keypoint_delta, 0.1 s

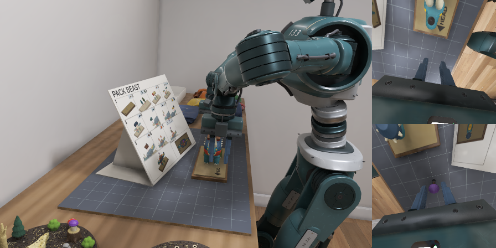R 129 402 1322, 0 100 0, -99 0 14, 35. L 116 352 903, 0 100 1, 99 0 -14, 30. Base. Camera 461, 2 28 96, 100 -7 0

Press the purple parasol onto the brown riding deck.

R500500500465501505535500495 L500500500 B500500500
